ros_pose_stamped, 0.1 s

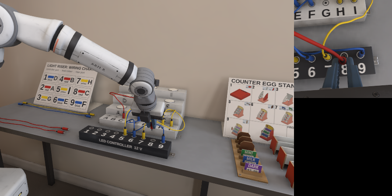R 630 246 122, 19 50 -84, 94 -34 0, 12. Base. Camera 584 -418 427, 4 96 -29, 100 -3 3
pose: {position: {x: 0.6301, y: 0.2456, z: 0.1219}, orientation: {x: -0.787, y: -0.550, z: -0.229, w: 0.159}}
gripper: {position: 0.0117}
base: {forward: 0.0000, left: 0.0000, turn_left: 0.000}

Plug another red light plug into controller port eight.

pose: {position: {x: 0.6336, y: 0.2537, z: 0.0951}, orientation: {x: -0.788, y: -0.549, z: -0.229, w: 0.159}}
gripper: {position: 0.0000}
